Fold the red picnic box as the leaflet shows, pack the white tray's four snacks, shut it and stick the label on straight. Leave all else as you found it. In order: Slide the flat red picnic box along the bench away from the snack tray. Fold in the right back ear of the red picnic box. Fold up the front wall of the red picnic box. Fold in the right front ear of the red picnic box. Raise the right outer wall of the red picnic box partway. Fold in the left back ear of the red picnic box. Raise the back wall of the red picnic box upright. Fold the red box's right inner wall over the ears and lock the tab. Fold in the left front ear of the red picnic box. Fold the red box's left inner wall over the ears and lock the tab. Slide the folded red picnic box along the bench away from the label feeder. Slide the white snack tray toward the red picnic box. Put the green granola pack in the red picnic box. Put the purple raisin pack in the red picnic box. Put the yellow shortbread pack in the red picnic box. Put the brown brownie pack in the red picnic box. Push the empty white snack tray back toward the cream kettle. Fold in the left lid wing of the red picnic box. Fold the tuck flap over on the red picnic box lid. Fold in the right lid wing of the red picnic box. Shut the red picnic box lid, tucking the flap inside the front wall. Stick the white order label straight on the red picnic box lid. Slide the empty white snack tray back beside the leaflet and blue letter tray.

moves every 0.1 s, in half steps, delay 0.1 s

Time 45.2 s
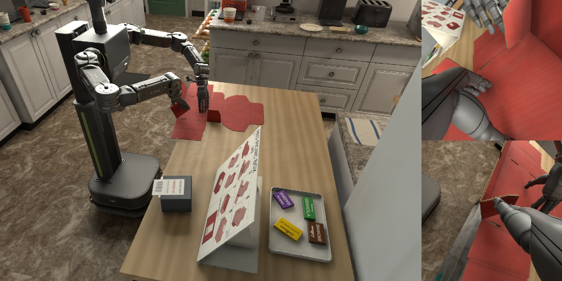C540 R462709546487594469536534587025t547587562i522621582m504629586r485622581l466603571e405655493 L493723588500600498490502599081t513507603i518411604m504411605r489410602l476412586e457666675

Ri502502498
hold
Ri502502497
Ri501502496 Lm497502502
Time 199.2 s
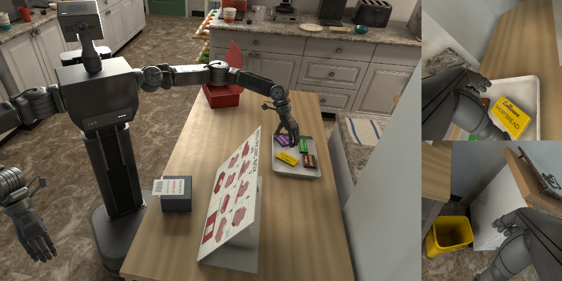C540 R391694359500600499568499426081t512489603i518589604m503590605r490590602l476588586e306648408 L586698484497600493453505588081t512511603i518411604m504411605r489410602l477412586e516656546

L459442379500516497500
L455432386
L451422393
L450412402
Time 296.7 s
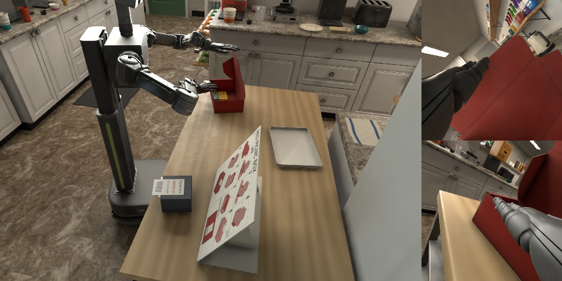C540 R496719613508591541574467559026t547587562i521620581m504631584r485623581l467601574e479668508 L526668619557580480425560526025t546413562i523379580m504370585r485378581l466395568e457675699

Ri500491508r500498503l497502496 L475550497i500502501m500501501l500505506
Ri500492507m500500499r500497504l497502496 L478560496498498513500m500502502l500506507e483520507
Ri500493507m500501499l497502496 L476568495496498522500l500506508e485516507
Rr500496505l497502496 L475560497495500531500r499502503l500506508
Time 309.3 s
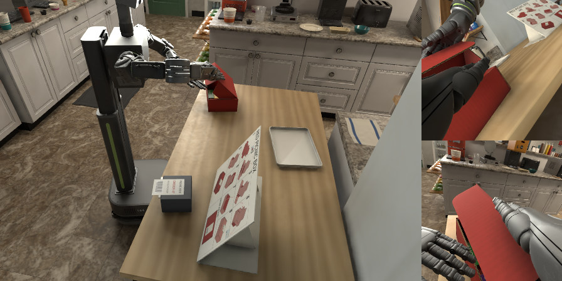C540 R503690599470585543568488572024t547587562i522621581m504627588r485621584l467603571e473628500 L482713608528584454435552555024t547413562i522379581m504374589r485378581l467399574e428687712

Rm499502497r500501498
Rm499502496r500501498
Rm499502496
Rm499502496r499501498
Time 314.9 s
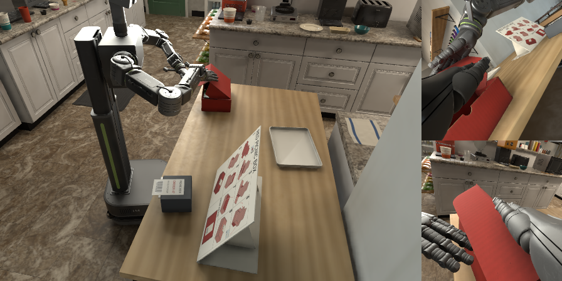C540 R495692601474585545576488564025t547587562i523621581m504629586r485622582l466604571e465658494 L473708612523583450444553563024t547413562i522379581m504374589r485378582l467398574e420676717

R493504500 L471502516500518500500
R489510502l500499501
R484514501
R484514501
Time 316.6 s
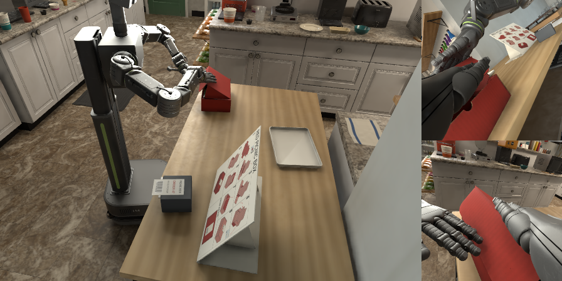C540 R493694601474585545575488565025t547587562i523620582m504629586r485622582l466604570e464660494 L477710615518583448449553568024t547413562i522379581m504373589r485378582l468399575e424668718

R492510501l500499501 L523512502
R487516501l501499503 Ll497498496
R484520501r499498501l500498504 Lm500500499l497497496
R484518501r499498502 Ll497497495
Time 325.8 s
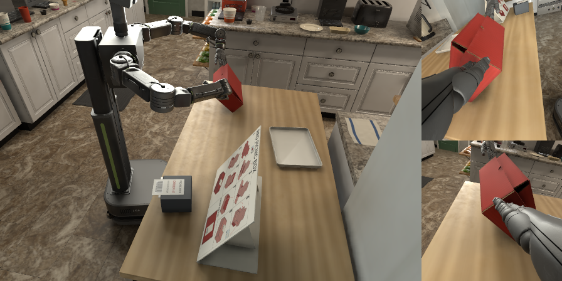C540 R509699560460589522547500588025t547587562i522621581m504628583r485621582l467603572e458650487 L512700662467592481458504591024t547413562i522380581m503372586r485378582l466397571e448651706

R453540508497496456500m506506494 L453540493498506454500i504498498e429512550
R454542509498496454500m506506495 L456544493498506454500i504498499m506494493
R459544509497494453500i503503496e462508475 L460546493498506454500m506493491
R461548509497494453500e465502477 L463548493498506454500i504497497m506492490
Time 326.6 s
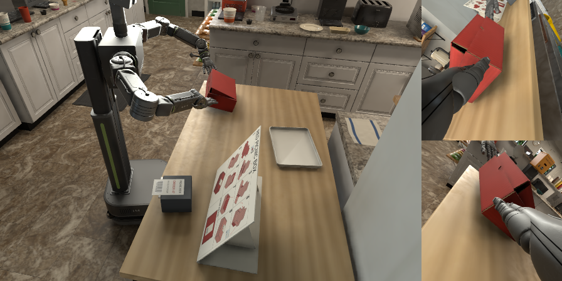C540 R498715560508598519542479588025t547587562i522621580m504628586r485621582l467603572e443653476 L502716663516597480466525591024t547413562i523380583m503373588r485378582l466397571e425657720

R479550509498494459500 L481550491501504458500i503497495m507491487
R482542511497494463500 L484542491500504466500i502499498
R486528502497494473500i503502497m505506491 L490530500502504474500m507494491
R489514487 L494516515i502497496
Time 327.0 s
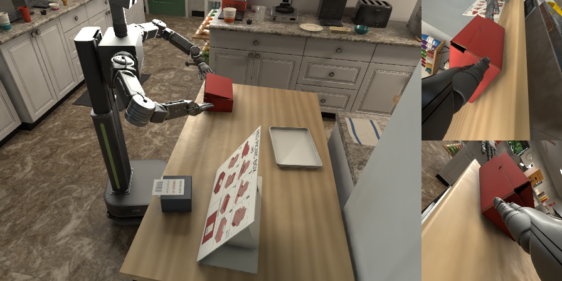C540 R496724560531593519535470589025t547587562i522621581m504628587r485621582l467603572e438659474 L500724663538590479473533590024t547413562i524380582m503372587r485378582l466397571e417663722

R493482475m505507490 L498484530505504494500i500498497
R496436472i500500501m503505493 L502438538i498499499
R495394479499500502500i498498503m498499501 L516404529506506509500i497501501m498499498e500456507
R492372494503502507500m496497505 L534392507509510521500m495502503e545456493
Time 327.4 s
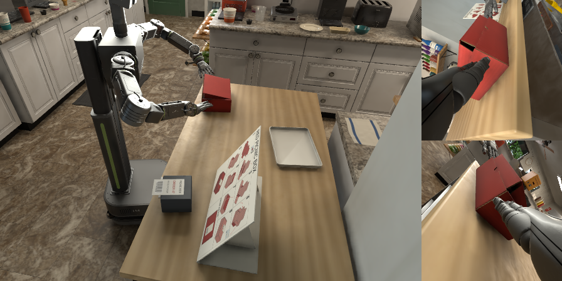C540 R496719557534592518533470590029t547587562i525623579m509634578r485621582l467603572e435656473 L500720667540589479475532591027t547413562i524378580m510368581r485378582l466397571e415662722

R489386515507506515500m496497505 L555402483512514531500i499501501m495503503
R488418541511512525500m497497505 L569418466515516538500
R485450561515518533500 L575428458517516542500m498500500
R484470573519522538500 L574434455517516542500m499501500
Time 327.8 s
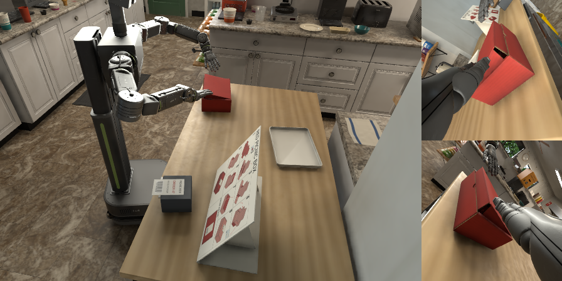C540 R494700561523595521542471586026t547587562i523621581m504630585r485621582l467603572e434650472 L510703664519597483479521596024t547413562i522379581m504373588r485378582l466397571e431655717

R482480576519522538500m500500499e564492527 L560444462514514535500
R481486578519522538500e567492531 L533464475509508521500
R481486578519522538500m500499500 Lm500496495
R480486579519522538500
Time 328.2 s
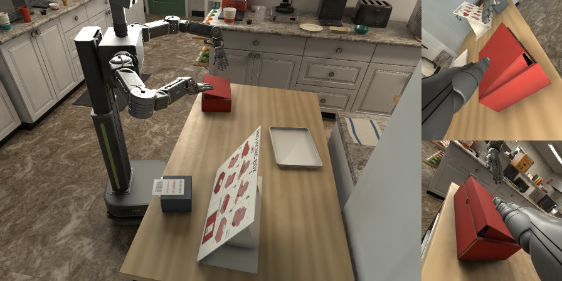C540 R491698574505595530559473576025t547587562i523621581m504629585r485621582l467603572e444649477 L518696659502599489482511598023t547413562i522379581m504375591r485378582l466397571e445651709

R480486579521522540500
R482488579521522540500 Lm500497496
R484488577521522540500
R482488576519522538500 Lm500501500
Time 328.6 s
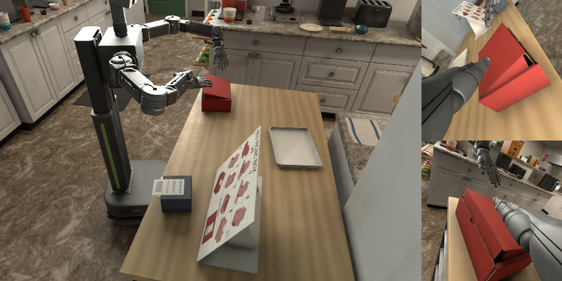C540 R487696588487591540573481565025t547587562i523621581m504628585r485621582l467603572e454650483 L518696659502599489482511598024t547413562i522379581m504374589r485378582l466397571e445651709

R484490563517518532500 Lm500497497
R488494541 L497498500
hold
Lm500500499
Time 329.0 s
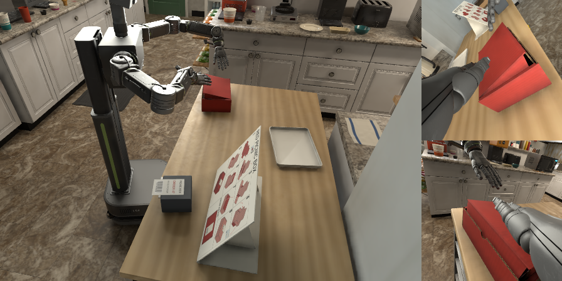C540 R485694596479585548581488558025t547587562i523621581m504628585r485621582l467603572e460653488 L518696659502599489482511598025t547413562i522379581m504372587r485378582l466397571e445651709

Lm500500499
R497498498500500500500 Lm500500499
Lm500497496
Lm500497496
R498502503
R494516518500498500500
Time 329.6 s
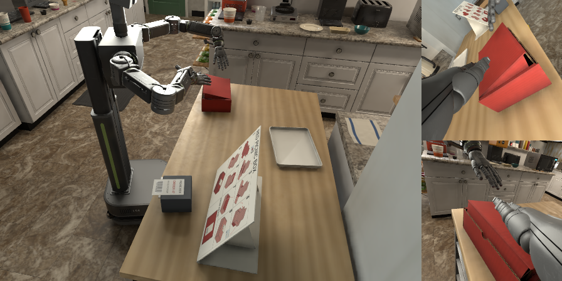C540 R485694596478585548581488558025t547587562i523621581m504628585r485621582l467603572e459653488 L518696659502599489482511598024t547413562i522379581m504374589r485378582l466397571e445651709

R491530533
R490542537e530526534
R488546533500498500500e523532529
R489546519e513528519
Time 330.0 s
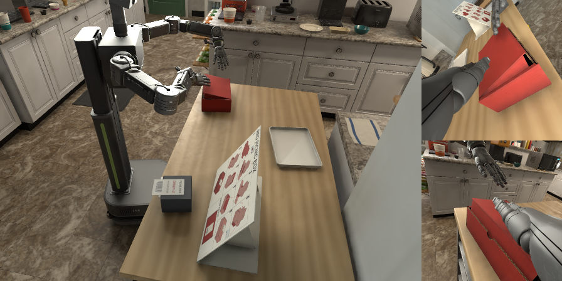C540 R484699601478585548580488559025t547587562i523621581m504628585r485621582l467603572e464657493 L518696659502599489482511598024t547413562i522379581m504374589r485378582l466397571e445651709

R490542507
R492540501l499501499
R493538500 Lm500501500
R494538501 Lm500497496
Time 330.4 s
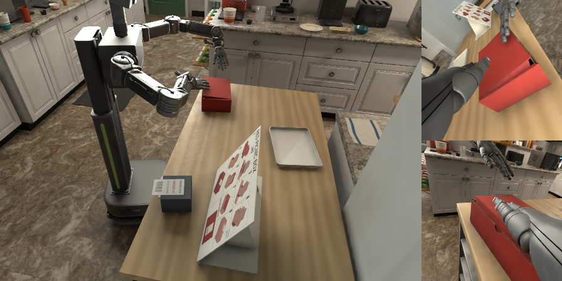C540 R483706603478585548580488559025t547587562i523621581m504628585r485621582l467604570e464660494 L518696659503599489482511598024t547413562i522379581m504374589r485378582l466397571e445651709

R497536500
R497526500l499499501
R498514499r498499501 Lm500497496
R499488502r497498503l497496504
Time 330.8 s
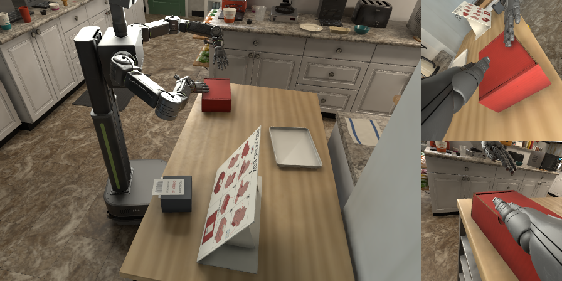C540 R483710603479585548580486559025t547587562i523621581m504628585r487624580l468607567e463664494 L518696659503599489482511598024t547413562i522379581m504374589r485378582l466397571e445651709

R500460500r497497504l497495505 Lm500501500
R501436498499500504500r497497503l497495505 Lm500497497
R503424490497502500500r499499500l498496504
R516428467495508489500r500500499l501499502
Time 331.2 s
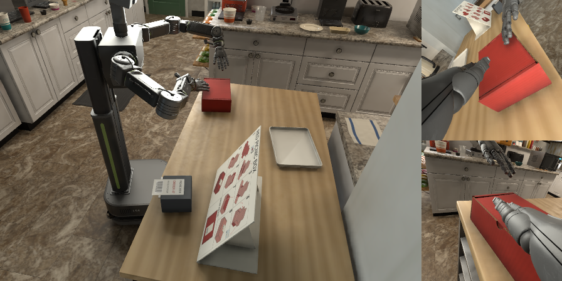C540 R483706603478585548580487559025t547587562i523621581m504628585r485621583l466603571e464661494 L518696659502599489482511598023t547413562i522379581m504375590r485378582l466397571e445651708

R536442444491516479500r501501499l501501500e473458466 Lm500500499
R552458424488522472500 Lm500500499
R562468414486526468500 Lm500500499
R565474411486528465500 Lm500497496
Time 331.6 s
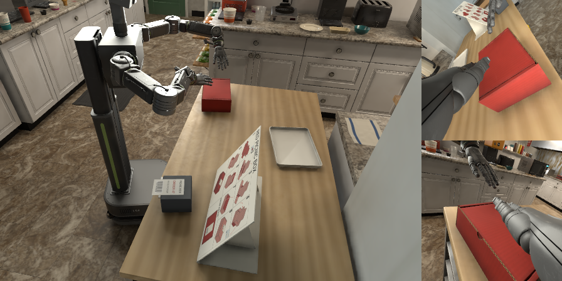C540 R489696595490589545582482554025t547587562i523621581m504628585r485622582l466603572e460654489 L518696659503599489482511598024t547413562i522379581m504374589r485378582l466397571e445651709

R565476411484528464500 Lm500497496
R565478411484528464500
R565478411484528464500
R565478411484528464500
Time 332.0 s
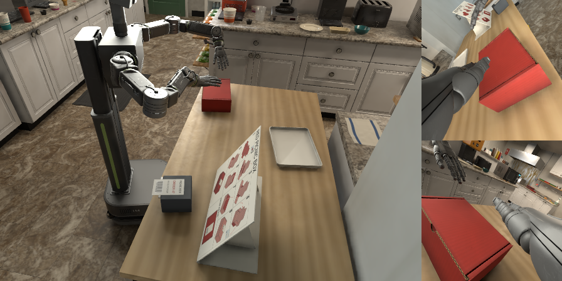C540 R501692580515592537585469542025t547587562i523621581m504628585r485622582l466603572e452653482 L518696659502599489482511598024t547413562i522379581m504374589r485378582l466397571e445651709

R565478411485526462500
R565480411484528464500
R561480416486526465500e475500487
R542486442489518475500e486498492
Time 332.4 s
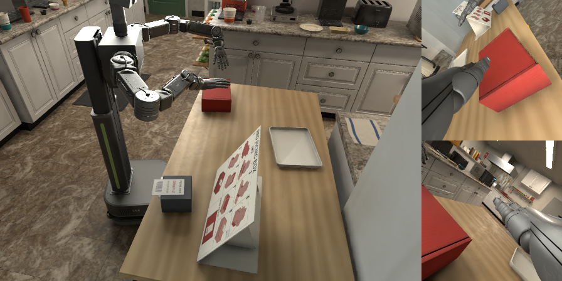C540 R513688565539589525583454532025t547587562i523621581m504628585r485622582l466603572e445653477 L518696659502599489482511598024t547413562i522379581m504374589r485378582l466397571e445651709

R522492469
hold
Lm500501500
R497498500500502500500 Lm500497496
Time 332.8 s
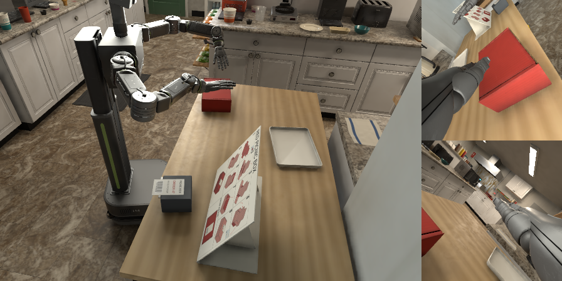C540 R519686557550585518580447528025t547587562i523621581m504628585r485622582l466603572e442653476 L518696659502599489482511598024t547413562i522379581m504374589r485378582l466397571e445651709

hold
hold
Lm500497496
Rt502498501i499499502
Rt516484510i499492509m500495506r500493507l500499501 Lm500501500
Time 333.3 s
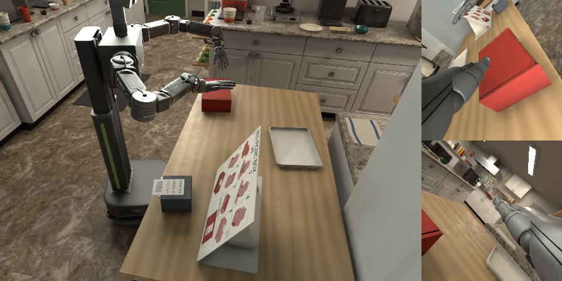C540 R519686557550585517580447528025t547587562i523621581m504628585r485622582l466603572e443653476 L518696659502599489482511598024t547413562i522379581m504374589r485378582l466397571e445651709

Rt518460525i498483515m501483514r502460520l502482513 Lm500497497
Rt500437537i498477518m501470518r505424504l510448511
Rt463425533i498479514m501469513r506426470l515435485
Rt451440518i499485508r504456455l511453466 Lm500500499
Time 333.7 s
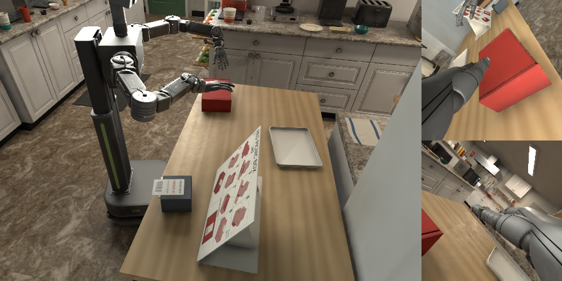C540 R519686557550585517580447528044t564551586i521605596m504611600r488578601l471580586e443653476 L518696659502599489482511598024t547413562i522379581m504373588r485378582l466397571e445651709

Rt465464503m501490501l509483471 Lm500500499
Rt485483497 Lm500500499
Rt492494498l502500495 Lm500501500
R490500517501494498500t495507500i500495501m500494500r500500499l501500496 Lm500497496
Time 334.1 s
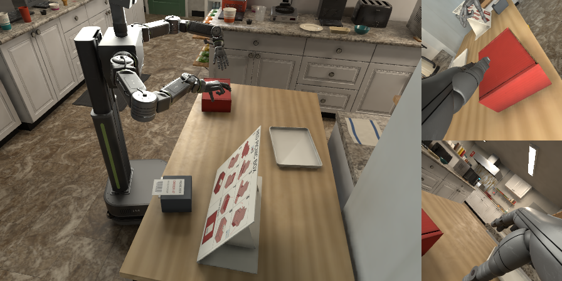C540 R519686557550585517580447528081t518492604i520589604m505590605r492534557l482532554e443653476 L518696659502599489482511598023t547413562i522379581m504374590r485378582l466397571e445651709

R478502551502486497500t496511501i500490501m500489500
R466504584504476495500t499514500i500489500m500487500l500500499
R460506602505472494500t499512500m500487500
R459506608505470494500t500512500i500492499m500488500e555518537
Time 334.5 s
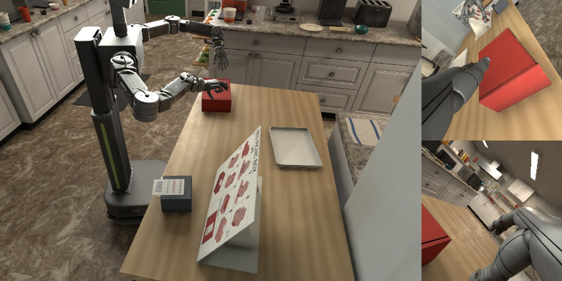C540 R516687564550584521578446532065t513501605i520578606m505579605r492534556l482532550e446654478 L518696659502599489482511598023t547413562i522379581m504374589r485378582l466397571e445651709

R456506609505470494500i500489500m500488500e557520544
R463502589505476494500t500507500i500488500m500495500e548518540
R474500556504484495500i500495500m500495500e530510527
Rt500499500i501500500m500499500e512506511
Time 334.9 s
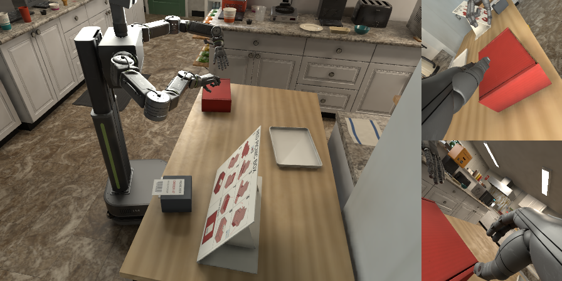C540 R509688583549581532568442544039t513514605i520564605m505566605r492534556l482533550e456658485 L518696659502599489482511598024t547413562i522379581m504374589r485378582l466397571e445651709

Rt501508499i500497499m500495499r500500499l500500499 Lm500501500
R498500499t500501500i500498500m500498500r500500499l500501500 Lm500497496
Rt500507499i500496500m500497500
Rt500498500i500500501m500501500r500500501l500500501
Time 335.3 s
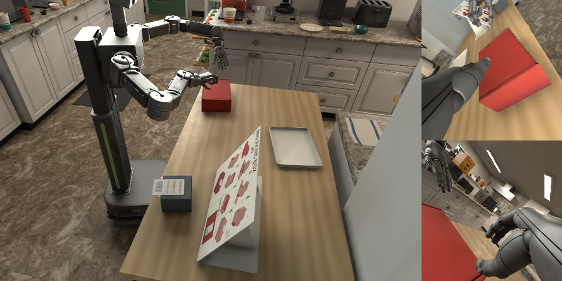C540 R508688585549581534567441545032t513518604i520562605m505562605r492534555l482533550e456658486 L518696659502599489482511598023t547413562i522379581m504375591r485378582l466397571e445651709

Rm500501500 Lm500497496 B499496497
Ri500501500 B499489492
Lm500501500 B498480486
Lm500497497 B496471480
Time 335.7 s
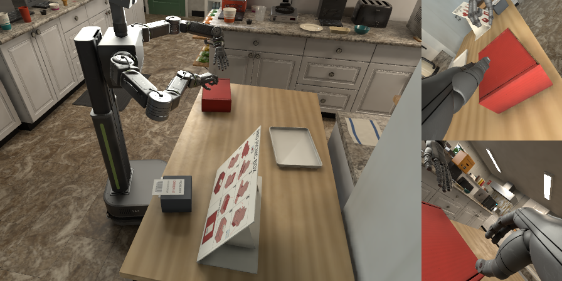C540 R508688583549581533568441544033t513517604i520562606m505562605r492534556l482533551e455659483 L518696657502599488483512598024t547413562i522379581m504374589r485378582l466397571e446651706

B495463474
B494456469
R497498498500500500500 Lm500500499 B493450465
Lm500500499 B492445461
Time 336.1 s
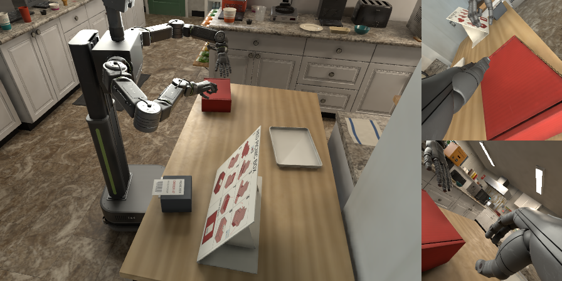C540 R506688554552581529571441538034t513516604i520562605m505562605r492534556l482533551e442658456 L522696627501599489492511599025t547413562i522379581m504372587r485378582l466397571e455651679

Lm500500499 B491440457
Lm500497496 B490435454
Lm500497496 B489432452
B489430451
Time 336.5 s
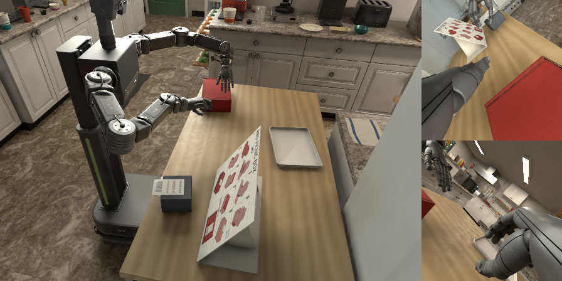C540 R499688518554581523575441530034t513516604i520562605m505562605r492534556l482533551e427658431 L524696589500599488503512599023t547413562i522379581m504374590r485378582l466397571e462651652

B489429450
B489429449
B488430450
B489431451
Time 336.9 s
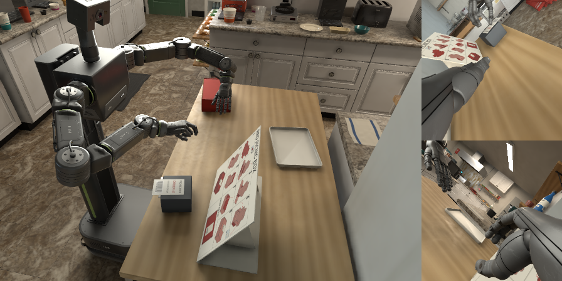C540 R484688471557581515579441519034t513516604i520562605m505562605r492534556l482533551e400658396 L519696538498599489517511598024t547413562i522379581m504374589r485378582l466397571e467651610

B490434453
B491438456
B491443460
B492448463
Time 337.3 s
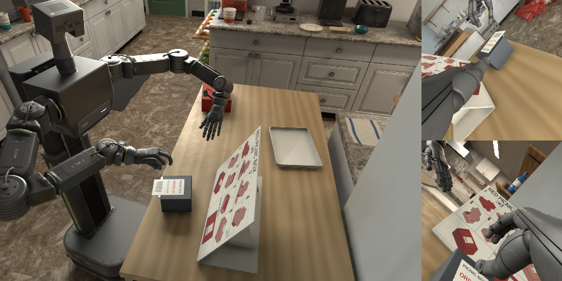C540 R463688430559581507580441507034t513516604i520562605m505562605r492534556l482533551e370658368 L507696491497599489531511595024t547413562i522379581m504374589r485378582l466397571e466651569

Lm500501500 B493454467
Lm500497496 B495461473
B496469478
B497477484
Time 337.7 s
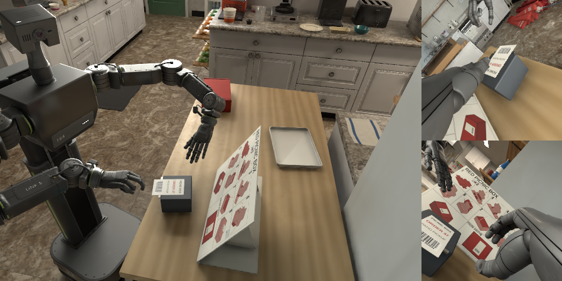C540 R445688403559581501581441499034t513516604i520562605m505562605r492534556l482533551e346658350 L494696459496599490540511591023t547413562i522379581m504375591r485378582l466397571e462651541

Lm500497496 B498486490
B499494496
Lm500501500
Lm500497497
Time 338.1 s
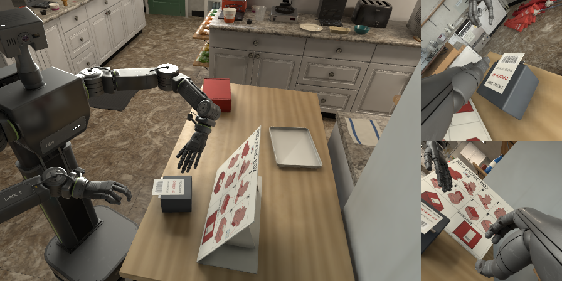C540 R438688394559581499581441497034t513516604i520562605m505562605r492534556l482533551e338658345 L490696449496599490543511590024t547413562i522379581m504374589r485378582l466397571e459651532

hold
hold
Lm500500499
Lm500500499
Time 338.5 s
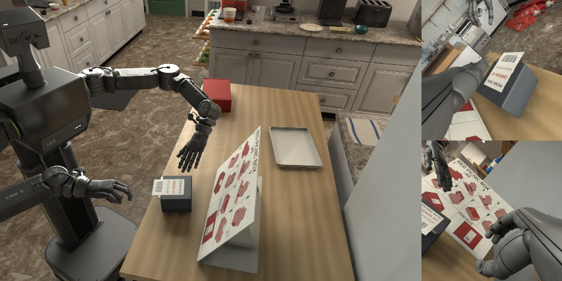C540 R439688394559581499581441497034t513516604i520562605m505562605r492534556l482533551e338658345 L490696449495599490543511590025t547413562i522379581m504372587r485378582l466397571e460651532

Lm500500499
Lm500501500
Lm500497496
hold
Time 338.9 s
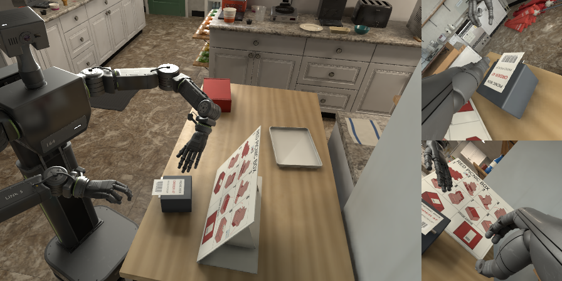C540 R439688394559581499581441497034t513516604i520562605m505562605r492534556l482533551e338658345 L490696449495599490543511590023t547413562i522379581m504376591r485378582l466397571e459651532

hold
R509502536500490497500
R520504571499482494500
R527506599500474493500
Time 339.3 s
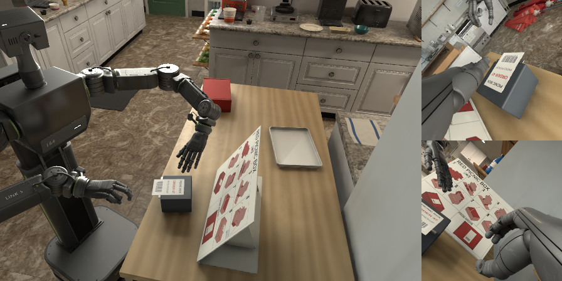C540 R439688395559581499581441498034t513516604i520562605m505562605r492534556l482533551e339659345 L490696449496599490543511590024t547413562i522379581m504374589r485378582l466397571e459651532

R531506607500472493500e580524519
R530506608500470493500e581522524
R528504604499472492500e577520524
R518502575500480493500 Lm500501500
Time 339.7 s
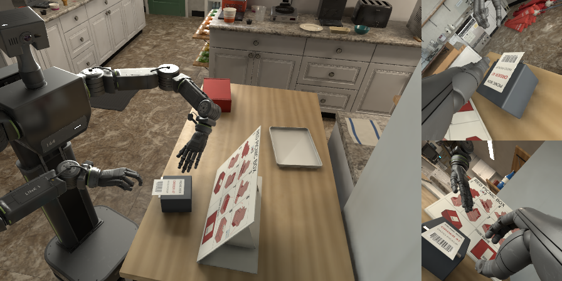C540 R445689415562578510577437512034t513516604i520562605m505562605r492534556l482533551e355664349 L490696449495599490543511590024t547413562i522379581m504374589r485378582l466397571e459651532

Lm500497496
R501500513
hold
Lm500497496
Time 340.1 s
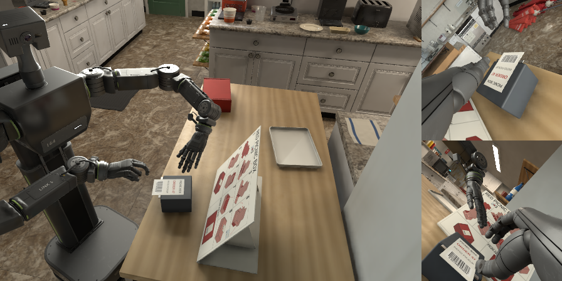C540 R447689422563576514575436517034t513516604i520562605m505562605r492534556l482533551e358665350 L490696449495599490543511590023t547413562i522379581m504374590r485378582l466397571e459651532

hold
Lm500501500
Lm500497497
R497498498
hold
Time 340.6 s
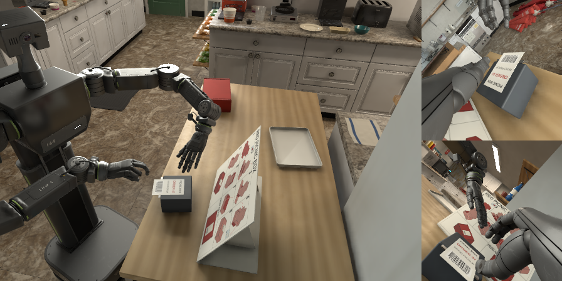C540 R447690422563576514575435516034t513516604i520562605m505562605r492534556l482533551e358665350 L490696449495599490543511590023t547413562i522379581m504375590r485378582l466397571e459651532

Lm500500499
Lm500500499
Lm500500499
Lm500501500
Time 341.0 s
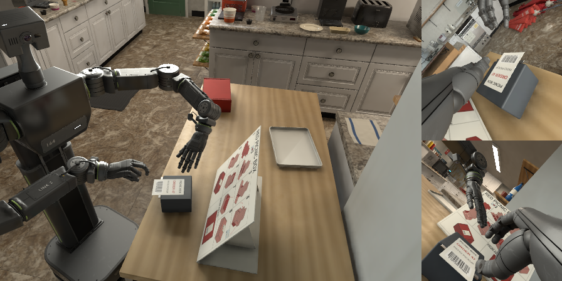C540 R447689422563576514575435516034t513516604i520562605m505562605r492534556l482533551e358665350 L490696449495599490543511590023t547413562i522379581m504374589r485378582l466397571e459651532

Lm500497496
R496514499501500491500t500501500i500499500
R496538499504500478500t500508499i500496499m500497499r500500499l500500499
R493562500509500464500t500502500i500498500m500499500
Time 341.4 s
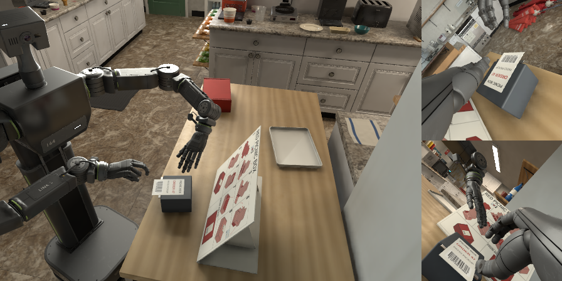C540 R447690422564576514574435516034t513516604i520562605m505562605r492534556l482533551e357666350 L490696449495599490543511590023t547413562i522379581m504375590r485378582l466397571e459651532

R492576501509500457500t500505500i500497500m500498500e441626537
R494578501510500455500t501513497i499493499m500494499r500500498l501500498e443624548
R504574505508500459500t500501500i500499500m500500501r500500501l501500500e458610554
R516560509506500467500t499495501i500502500m500501501r500500501l500500501
